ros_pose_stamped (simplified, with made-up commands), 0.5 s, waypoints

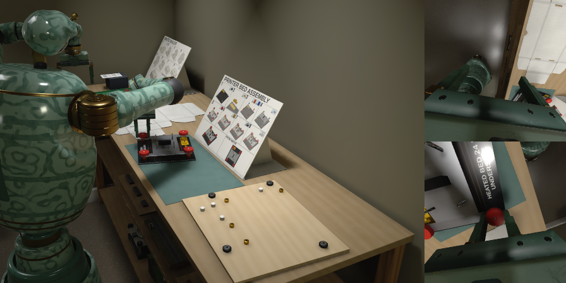R 532 3 43, 0 0 -100, -66 75 0, 35. L 463 286 239, 0 0 -100, 78 -62 0, 110. Base. Camera -659 -1074 720, 78 48 -41, 53 -85 1
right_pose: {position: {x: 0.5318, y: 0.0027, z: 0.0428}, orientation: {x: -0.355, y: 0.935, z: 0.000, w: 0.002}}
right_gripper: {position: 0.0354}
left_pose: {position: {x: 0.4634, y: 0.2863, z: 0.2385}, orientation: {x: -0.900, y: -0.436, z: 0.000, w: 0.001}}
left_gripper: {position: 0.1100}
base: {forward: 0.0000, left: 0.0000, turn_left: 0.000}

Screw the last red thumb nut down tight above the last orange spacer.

right_pose: {position: {x: 0.5305, y: 0.0019, z: 0.0441}, orientation: {x: 0.210, y: 0.978, z: 0.003, w: 0.002}}
right_gripper: {position: 0.0009}
left_pose: {position: {x: 0.4629, y: 0.2858, z: 0.2389}, orientation: {x: -0.900, y: -0.436, z: 0.000, w: 0.002}}
base: {forward: -0.0001, left: -0.0002, turn_left: 0.000}
